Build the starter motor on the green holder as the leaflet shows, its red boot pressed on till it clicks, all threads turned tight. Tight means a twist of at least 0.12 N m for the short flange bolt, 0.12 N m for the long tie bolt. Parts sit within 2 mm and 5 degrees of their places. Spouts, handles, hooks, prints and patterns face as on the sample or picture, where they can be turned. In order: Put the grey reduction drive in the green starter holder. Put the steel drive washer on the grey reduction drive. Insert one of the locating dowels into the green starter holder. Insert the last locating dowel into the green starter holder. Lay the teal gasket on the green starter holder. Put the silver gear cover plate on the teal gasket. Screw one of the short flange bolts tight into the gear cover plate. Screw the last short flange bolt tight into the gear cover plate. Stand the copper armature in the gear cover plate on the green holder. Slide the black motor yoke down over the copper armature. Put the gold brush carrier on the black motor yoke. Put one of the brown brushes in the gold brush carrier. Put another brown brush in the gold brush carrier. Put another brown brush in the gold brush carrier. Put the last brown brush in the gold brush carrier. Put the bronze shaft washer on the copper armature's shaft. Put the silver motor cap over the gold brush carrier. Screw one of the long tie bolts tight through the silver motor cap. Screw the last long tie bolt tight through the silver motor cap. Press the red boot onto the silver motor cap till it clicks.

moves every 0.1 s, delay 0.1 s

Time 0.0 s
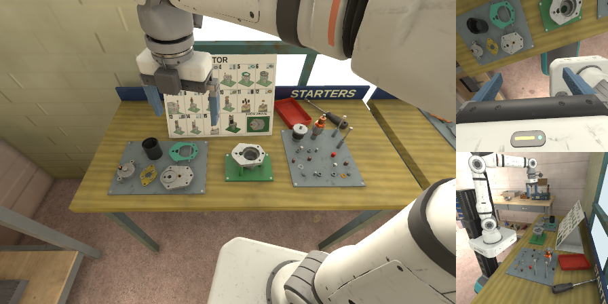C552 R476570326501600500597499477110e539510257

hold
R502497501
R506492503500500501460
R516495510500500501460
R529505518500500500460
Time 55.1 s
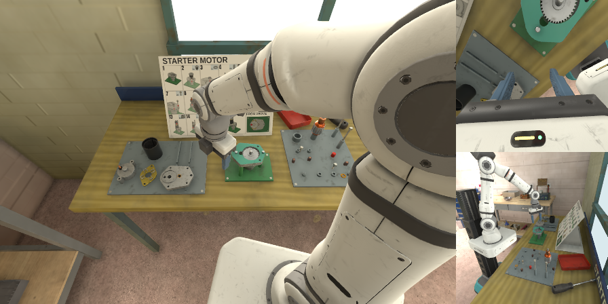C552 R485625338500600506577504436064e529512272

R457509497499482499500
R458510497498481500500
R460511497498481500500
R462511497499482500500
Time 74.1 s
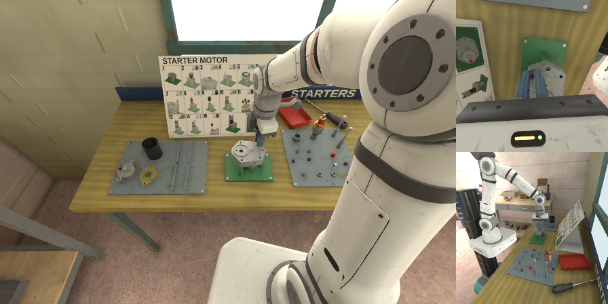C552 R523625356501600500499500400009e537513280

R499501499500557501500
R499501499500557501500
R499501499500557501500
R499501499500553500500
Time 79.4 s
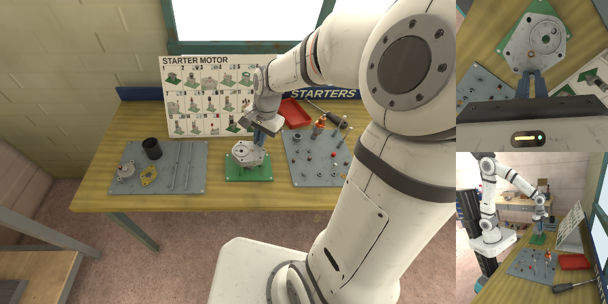C552 R523625356500600500434500575009e537513280

R501500499500555500500
R501500499500555500500
R501500499499556500500
R501499499499556500500
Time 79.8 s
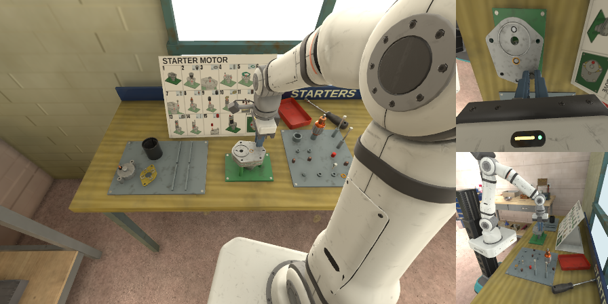C552 R523625356500600500508500600009e537513280

R501499499500556500500
R501499498500555500500
R501499498500555500500
R501499498499556500500
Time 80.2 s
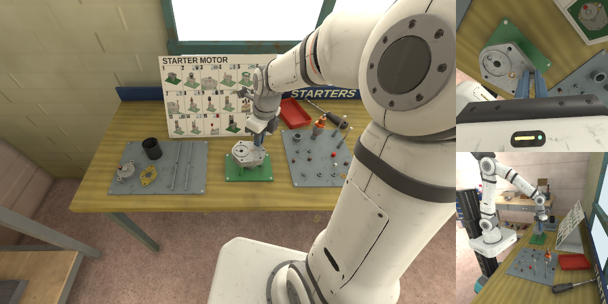C552 R523625356500600500578499562009e537513280

R500499498499556500500
R500499498500556500500
R500499498500556500500
R500499498500555501500
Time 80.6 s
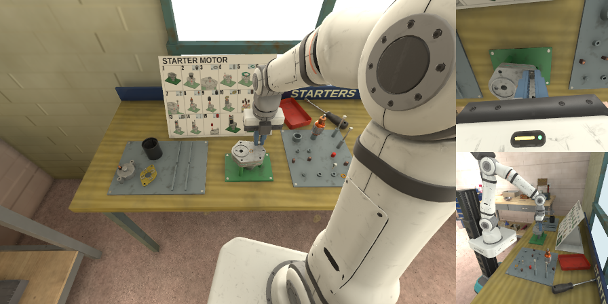C552 R523625356501600500599499485009e537513280

R500499498500555501500
R500499498499556501500
R499499498499556500500
R499499498500556500500
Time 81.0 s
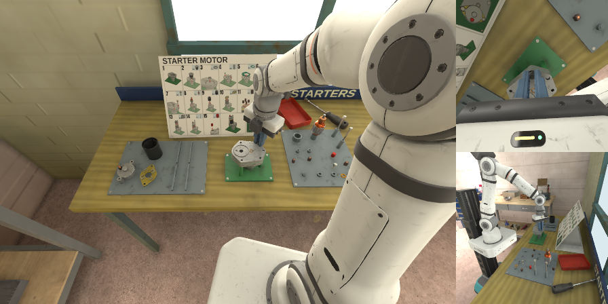C552 R523625356501600500557500418009e537513280

R499499498500555500500
R499499498500555501500
R499499499500556501500
R499499499500556501500
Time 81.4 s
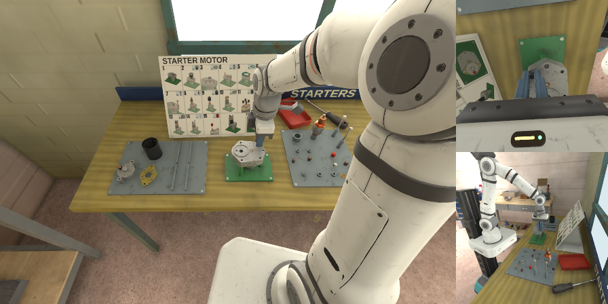C552 R523625356501600500480500402009e537513280

R499499499500556500500
R499499499500556500500
R499499499500551500500
R499499499500532500500
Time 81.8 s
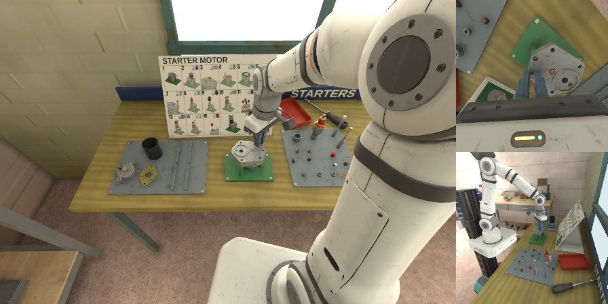C552 R523626355501600500415501448009e537513280

R500499500500513500500
hold
hold
hold
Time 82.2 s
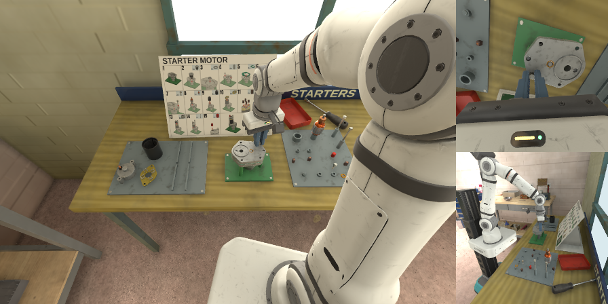C552 R523626356501600500406501466009e537513280

hold
R500498500
hold
hold
R500498500500500500510
R500498500500500500507
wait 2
R500500499500488500500
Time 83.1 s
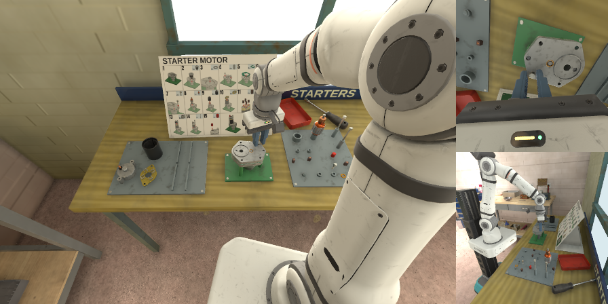C552 R523625356501600500406501466016e537513280

R500500499500466500500
R500500499500451500500
R500500500500447500500
R500500500500446500500
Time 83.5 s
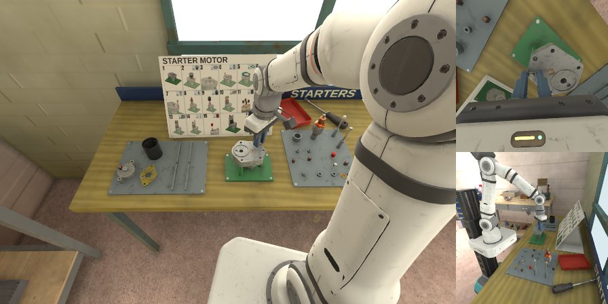C552 R523625355501600500444500417016e537513280

R500500500500446500500
R500500500499446500500
R500500500499445500500
R500500500500445500500
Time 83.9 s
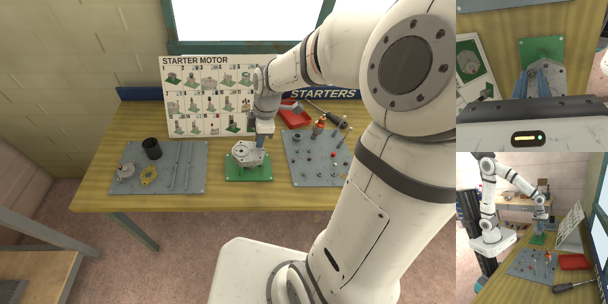C552 R523625355501600499521499402016e537513280

R500500500500446500500
R500499500500446500500
R500500500500446500500
R500500500500446500500
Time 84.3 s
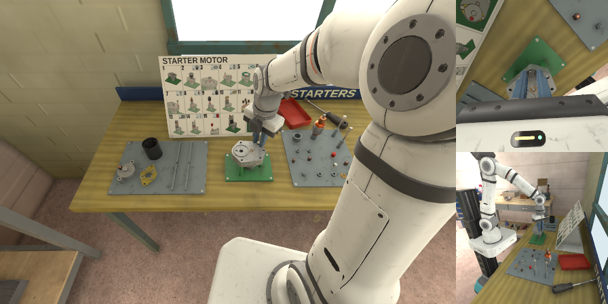C552 R523625355501600500585499447016e537513280

R500500500500446500500
R500500500500446500500
R500499499500446500500
R500499500500446500500
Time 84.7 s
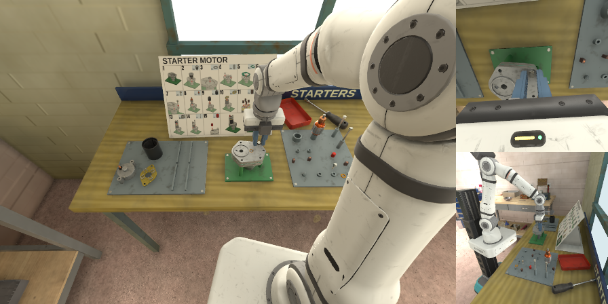C552 R523625355500600500597500525016e537513280

R500500500500446500500
R500500500500445500500
R500500500500445499500
R500500500500446499500
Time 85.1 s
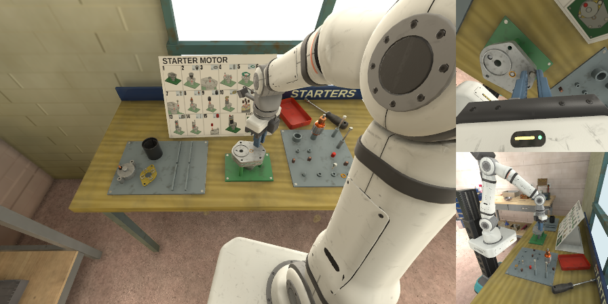C552 R523625356501600500549500587016e537513280

R500500500500446500500
R500500500500446500500
R500500500500446500500
R500500500500446500500
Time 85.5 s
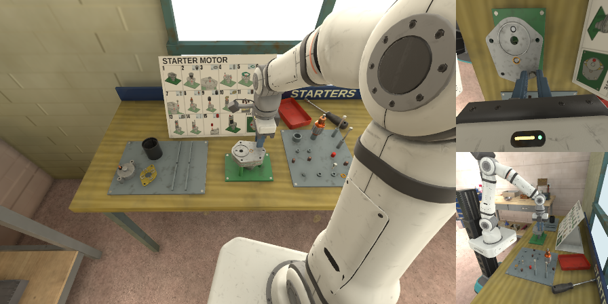C552 R523625356501600500471501596016e537513280

R500499500500446500500
R500499500500458500500
R500500500500479500500
hold
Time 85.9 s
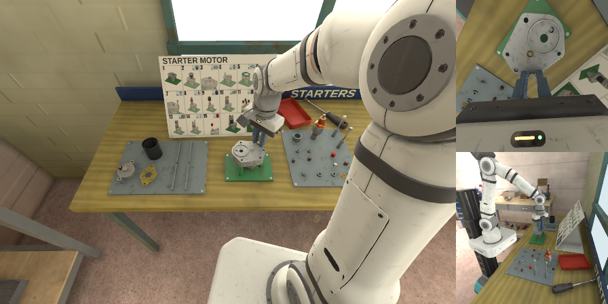C552 R523625356501600500423501564016e537513280

hold
R500500500500500500484
hold
hold
hold
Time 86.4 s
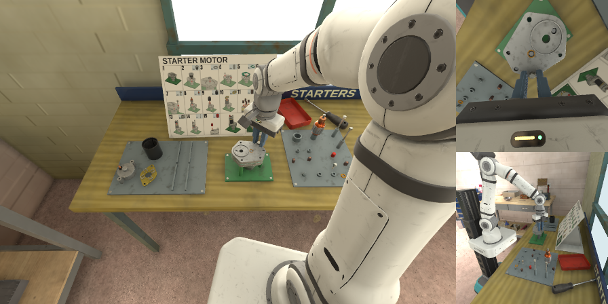C552 R523625356501600500423501564010e537513280

hold
hold
R500499499500512500500
R500499499500534500500
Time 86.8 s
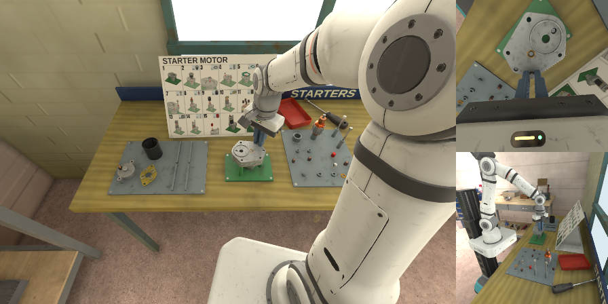C552 R523625356501600500427501569009e537513280

R500499499500549500500
R501499499500554500500
R501499499500554500500
R501499499500554500500
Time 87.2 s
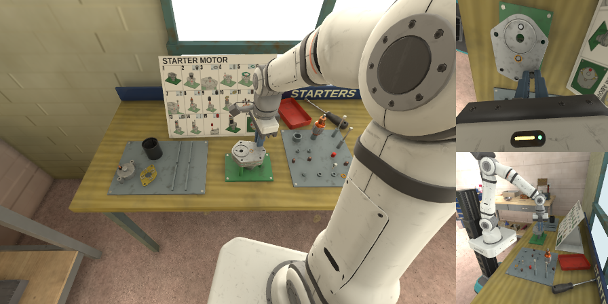C552 R523625356501600500494500600009e537513280

R501499499500555500500
R501499499500555500500
R501499499500554500500
R501499498500554500500
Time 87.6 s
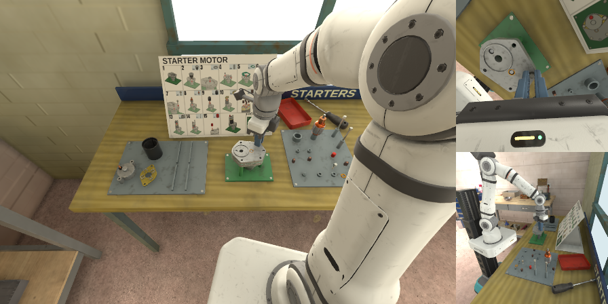C552 R523625356501600500568500573009e537513280

R500499498500555500500
R500499498500555500500
R500499498499554500500
R500499498499554500500
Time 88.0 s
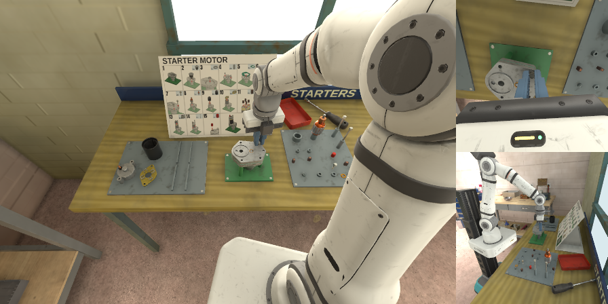C552 R523625356501600500600499502009e537513280

R500499498500555501500
R500499498500555501500
R500499498500554500500
R500499498499554500500
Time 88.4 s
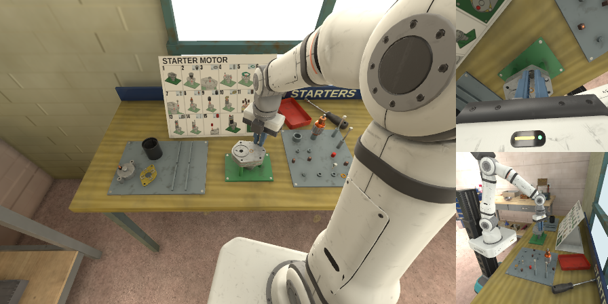C552 R523625356501600500571500429009e537513280

R500499498499555500500
R500499498500555501500
R500499499500554500500
R500499499500554500500
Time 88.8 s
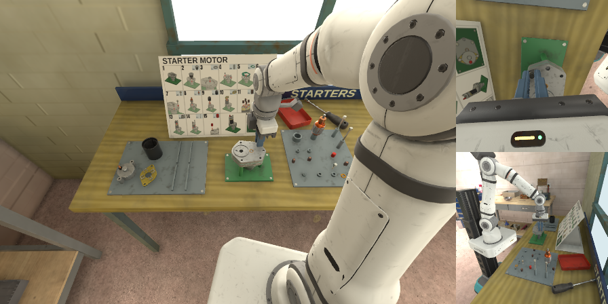C552 R523625356501600500498500400009e537513280

R500499499500555500500
R500499499500555500500
R500499499500554501500
R500499499500554501500
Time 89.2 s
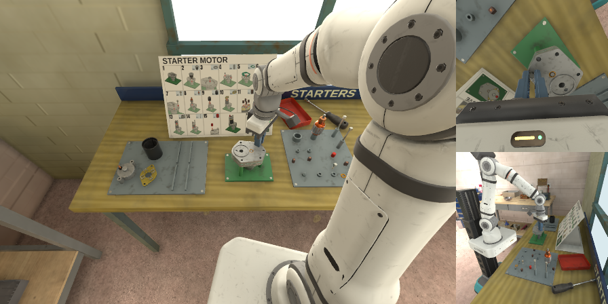C552 R523625356501600500426500433009e537513280

R500499499500542500500
R500499499500521500500
hold
hold
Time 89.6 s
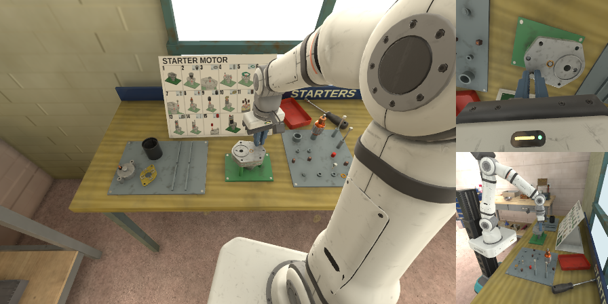C552 R523625356500600500406500466009e537513280

R500498499500499500510
R500498499500499500507
hold
hold
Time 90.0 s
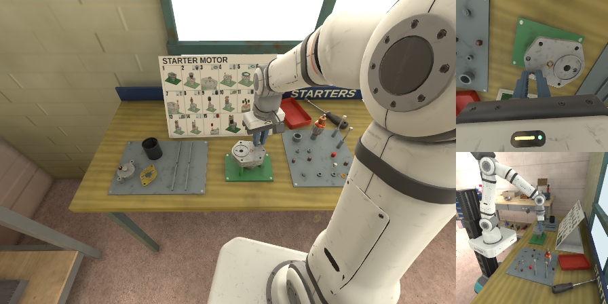C552 R523625355500600500406500465016e537513280

R500500501500496500500
R500500500500478500500
R500500500500458500500
R500500500500448500500
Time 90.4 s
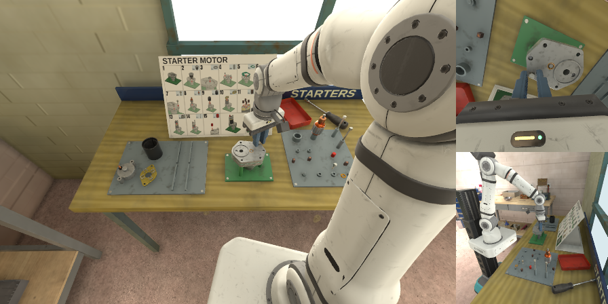C552 R523625356500600500422500438016e537513280

R500500500500446499500
R500500500500446499500
R500500500500445500500
R500500500499445500500
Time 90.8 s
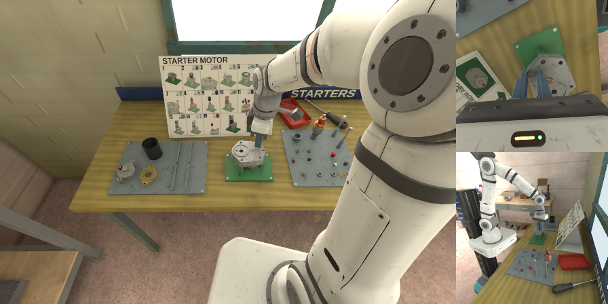C552 R523625356501600500491500400016e537513280

R500500500500446500500
R500500500500446500500
R500500499500446500500
R500500500500446500500
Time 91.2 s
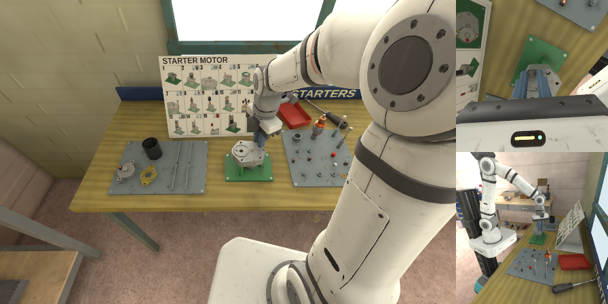C552 R523625356501600500566500424016e537513280

R500499500500446500500
R500499500500446500500
R500500500500446500500
R500500500500446499500
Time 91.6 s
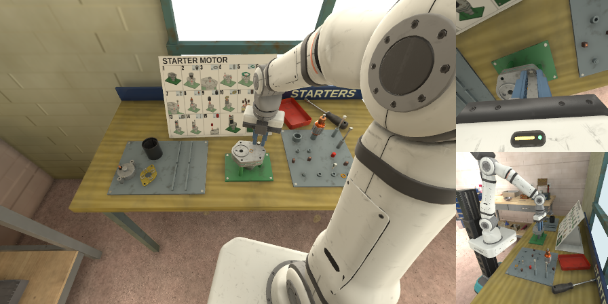C552 R523625356500600500600500495016e537513280

R500500500500446499500
R500500500500445500500
R500500500500445500500
R500500500500446500500
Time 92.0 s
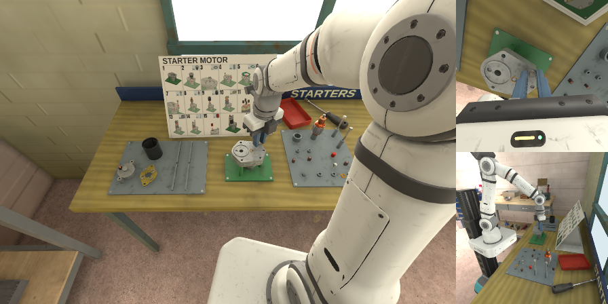C552 R523625356500600500573500569016e537513280

R500500500500446500500
R500500500500446500500
R500499500500446500500
R500499500500446499500
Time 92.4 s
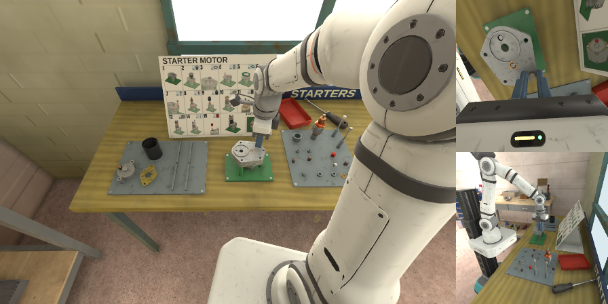C552 R523625356500600500501500600016e537513280

R500500500500446499500
R500500499500446500500
R500500500500449500500
R501500500500468500500
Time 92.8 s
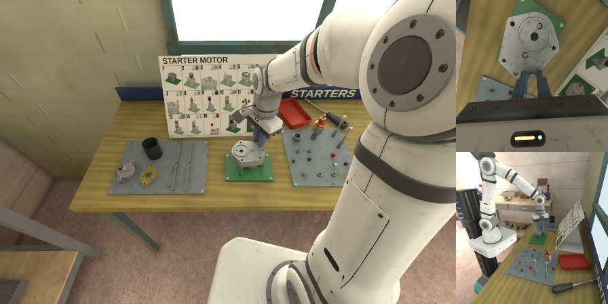C552 R523625356501600500430501571016e537513280

R500500500500488500500
hold
R500499500500500500484
R500500500
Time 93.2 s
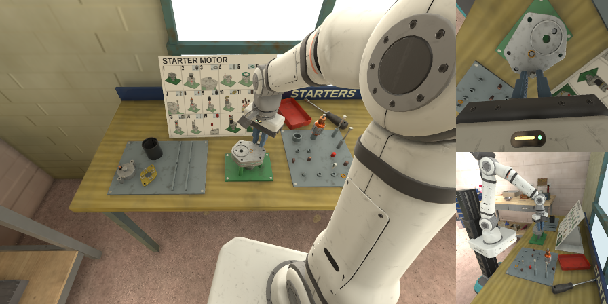C552 R523625356501600500423501563016e537513280

hold
hold
hold
hold
hold
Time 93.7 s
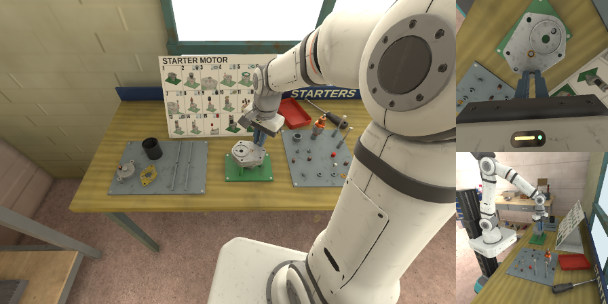C552 R523625356501600500423501564009e537513280

hold
R501500499500504500500
R501500499500523500500
R501500499500543500500
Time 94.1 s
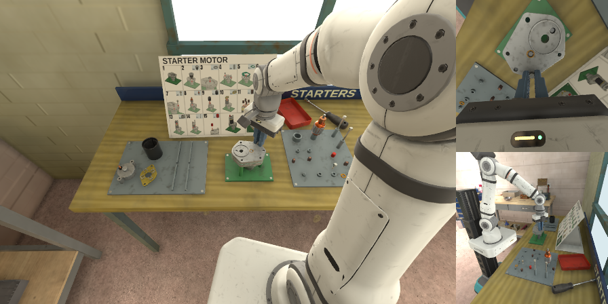C552 R523625356501600500432500574009e537513280

R501500499500553500500
R501499499500555500500
R501499499500555500500
R501499499500554500500
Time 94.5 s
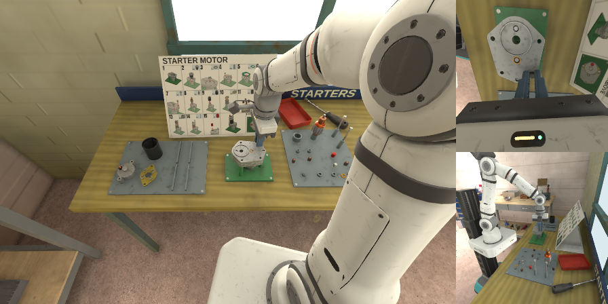C552 R523625356501600500504500600009e537513280

R501499499500555500500
R501499499499555500500
R501499498499555500500
R501499498500555500500
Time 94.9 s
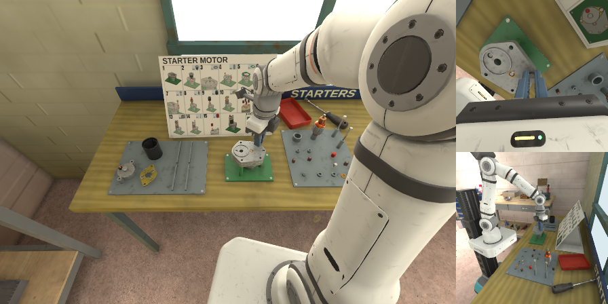C552 R523625356501600500575500566009e537513280

R501499498500555500500
R501499498500555500500
R500499498499555500500
R500499498499555501500
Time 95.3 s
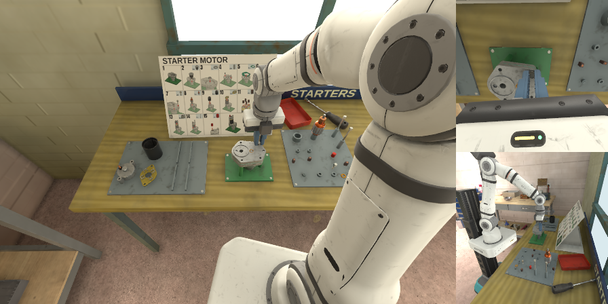C552 R523625356501600500600499492009e537513280

R500499498500555501500
R500499498500555500500
R500499498500555500500
R500499498499555500500
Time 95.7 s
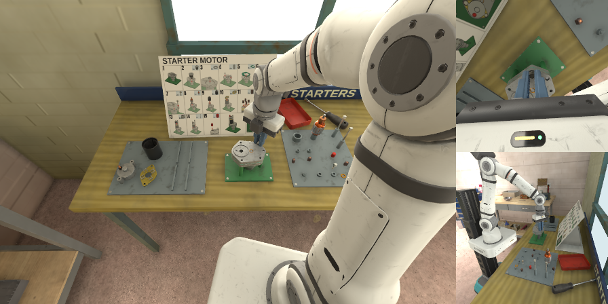C552 R523625356501600500563500422009e537513280

R499499498500555501500
R499499498500555501500
R499499499500555500500
R499499499499555500500
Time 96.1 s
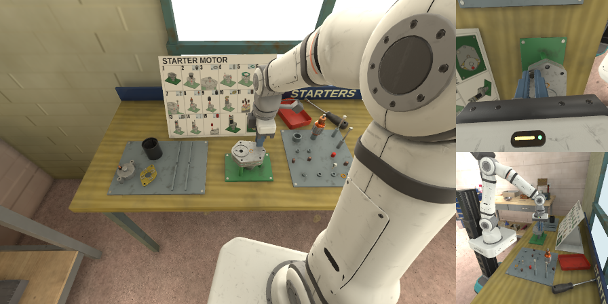C552 R523625356501600500487500401009e537513280

R499499499500555501500
R499499499500555501500
R499499499500555500500
R500499499500551500500
